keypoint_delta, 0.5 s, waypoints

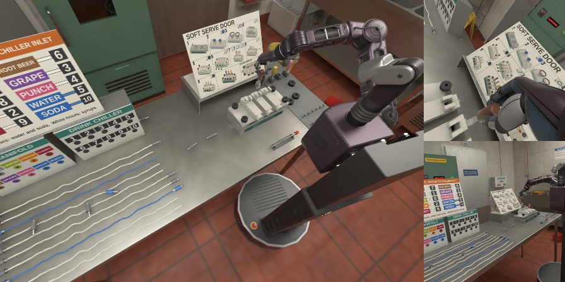R 251 632 753, 0 100 0, -88 0 48, 14, tips 13 24 104, 20 50 106, 5 51 106, -8 36 47, -18 35 43. Base. Camera 1703, 3 86 52, 100 -4 0

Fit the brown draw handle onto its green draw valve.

R456506445486500507511500493t502519494i498491497m500491496r500500500l500500500 B500500500
